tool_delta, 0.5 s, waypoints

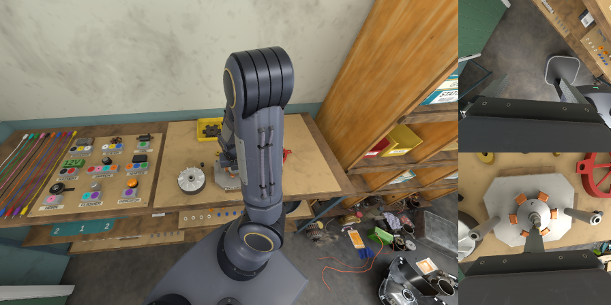R 30 643 402, 12 99 6, 99 -13 9, 0. L -564 413 -113, 0 100 0, 73 0 68, 110. Base. Head -43 52. Camera 739, 0 79 61, 100 0 0

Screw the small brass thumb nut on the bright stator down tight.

R498516508525484500500 L502499500 B500501501
